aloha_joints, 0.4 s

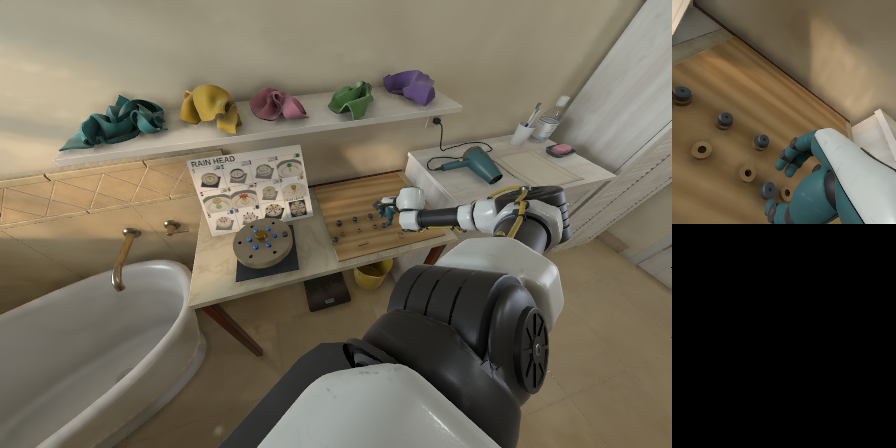R joints -41 76 86 27 -24 76, 319 -649 900, 1 0 -100, 80 -60 0, 35, tips 15 22 125, 24 71 125, 6 72 126, -10 40 66, -21 39 60. Torso joints 458. Base. Head -47 48. Camera 43 -65 1558, 46 -49 -74, -73 -68 0
[-0.714, 1.320, 1.498, 0.475, -0.413, 1.319, 0.36, 0.015, 0.022, 0.125, 0.024, 0.071, 0.125, 0.006, 0.072, 0.126, -0.010, 0.040, 0.066, -0.021, 0.039, 0.060, 0.458, 0.000, 0.000, 0.000, -0.820, 0.837]

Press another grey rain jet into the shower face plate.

[-0.733, 1.332, 1.500, 0.454, -0.404, 1.356, 0.36, 0.015, 0.022, 0.124, 0.024, 0.071, 0.125, 0.006, 0.072, 0.126, -0.010, 0.040, 0.066, -0.021, 0.039, 0.060, 0.458, 0.000, 0.000, 0.000, -0.820, 0.837]
